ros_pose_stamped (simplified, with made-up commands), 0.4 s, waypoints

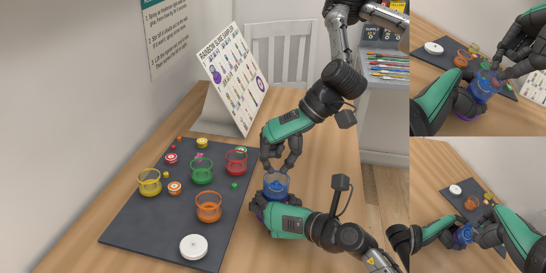R 441 -102 128, 0 0 -100, 100 -1 0, 2, tips 15 35 123, 16 60 124, 7 43 70, -10 41 62, -22 40 57. L 445 -115 39, 9 -93 -36, -99 -10 1, 39, tips 15 -16 124, 24 -69 125, 6 -73 124, -10 -44 55, -22 -42 51. Base. Camera 536 456 558, 9 -84 -53, -100 -7 -4
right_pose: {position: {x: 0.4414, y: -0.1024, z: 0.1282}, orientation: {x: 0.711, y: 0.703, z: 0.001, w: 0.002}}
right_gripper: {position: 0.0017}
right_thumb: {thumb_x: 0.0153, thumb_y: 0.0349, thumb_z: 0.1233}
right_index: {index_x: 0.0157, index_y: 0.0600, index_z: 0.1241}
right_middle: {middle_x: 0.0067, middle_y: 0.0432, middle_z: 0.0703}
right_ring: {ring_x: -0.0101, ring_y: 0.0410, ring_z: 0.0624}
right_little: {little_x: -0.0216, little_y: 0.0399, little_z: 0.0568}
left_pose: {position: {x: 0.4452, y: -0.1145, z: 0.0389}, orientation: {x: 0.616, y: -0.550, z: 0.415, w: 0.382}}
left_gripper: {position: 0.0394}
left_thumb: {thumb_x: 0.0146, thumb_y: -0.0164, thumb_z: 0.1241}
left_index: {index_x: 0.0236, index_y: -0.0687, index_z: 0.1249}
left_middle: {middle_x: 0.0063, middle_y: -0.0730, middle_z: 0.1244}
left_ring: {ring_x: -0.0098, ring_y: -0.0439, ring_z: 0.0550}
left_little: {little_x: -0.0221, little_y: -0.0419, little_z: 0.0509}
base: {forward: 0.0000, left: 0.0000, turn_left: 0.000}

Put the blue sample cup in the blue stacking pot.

right_pose: {position: {x: 0.4407, y: -0.1019, z: 0.1424}, orientation: {x: 0.711, y: 0.703, z: 0.000, w: 0.002}}
right_gripper: {position: 0.0080}
right_thumb: {thumb_x: 0.0151, thumb_y: 0.0303, thumb_z: 0.1240}
right_index: {index_x: 0.0153, index_y: 0.0635, index_z: 0.1248}
right_middle: {middle_x: 0.0057, middle_y: 0.0438, middle_z: 0.0747}
right_ring: {ring_x: -0.0100, ring_y: 0.0405, ring_z: 0.0666}
right_little: {little_x: -0.0214, little_y: 0.0395, little_z: 0.0593}
left_pose: {position: {x: 0.4453, y: -0.1149, z: 0.0388}, orientation: {x: 0.615, y: -0.548, z: 0.416, w: 0.385}}
left_gripper: {position: 0.0246}
left_thumb: {thumb_x: 0.0160, thumb_y: -0.0515, thumb_z: 0.1141}
left_index: {index_x: 0.0215, index_y: -0.0518, index_z: 0.1198}
left_middle: {middle_x: 0.0060, middle_y: -0.0571, middle_z: 0.1185}
left_ring: {ring_x: -0.0099, ring_y: -0.0436, ring_z: 0.0550}
left_little: {little_x: -0.0218, little_y: -0.0419, little_z: 0.0510}
base: {forward: 0.0002, left: -0.0001, turn_left: 0.000}
